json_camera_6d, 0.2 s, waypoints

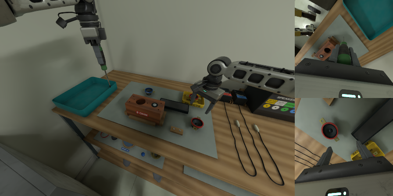R 264 42 498, 0 76 65, -57 -53 62, 76. L -205 -171 436, 1 76 65, -23 -63 74, 29. Base. Head 0 40. Camera 1293, 0 -77 -64
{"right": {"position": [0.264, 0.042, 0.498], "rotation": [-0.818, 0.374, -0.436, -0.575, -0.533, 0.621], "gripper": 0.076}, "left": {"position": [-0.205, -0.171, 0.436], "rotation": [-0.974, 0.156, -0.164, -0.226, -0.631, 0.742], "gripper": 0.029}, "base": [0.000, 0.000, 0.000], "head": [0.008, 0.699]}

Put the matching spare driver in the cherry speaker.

{"right": {"position": [0.254, 0.072, 0.471], "rotation": [-0.649, 0.494, -0.579, -0.761, -0.424, 0.491], "gripper": 0.076}, "left": {"position": [-0.205, -0.171, 0.436], "rotation": [-0.974, 0.156, -0.165, -0.226, -0.632, 0.741], "gripper": 0.000}, "base": [0.000, 0.000, 0.000], "head": [0.008, 0.699]}
